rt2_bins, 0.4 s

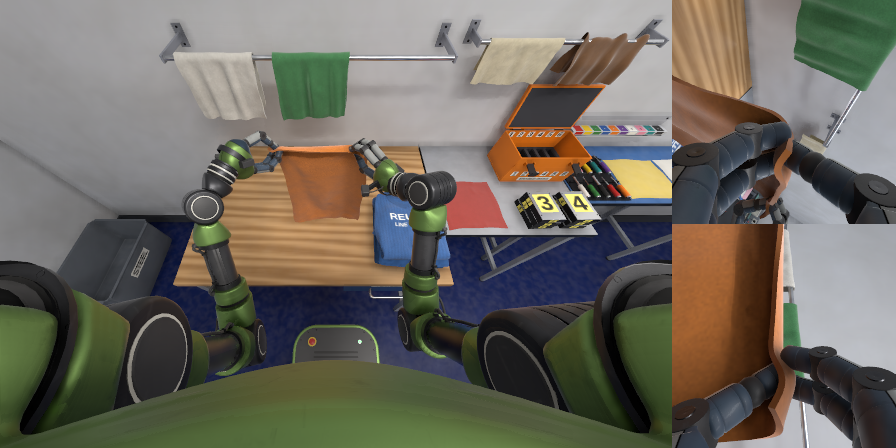R 569 -55 1261, 77 63 8, -10 0 99, 0, tips 0 -5 140, 12 6 144, -12 7 143. L 570 161 1264, 74 -56 -36, 44 0 90, 0, tips 0 3 141, 12 -4 143, -12 -7 144. Base. Head 0 60. Camera 100 0 1681, 50 0 -87, 0 -100 0

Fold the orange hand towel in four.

0 128 128 128 127 128 128 255 128 128 128 128 128 128 128 128 128 128 128 128 128 128 128 255 128 128 128 128 128 128 128 128 128 128 128 128 128 128
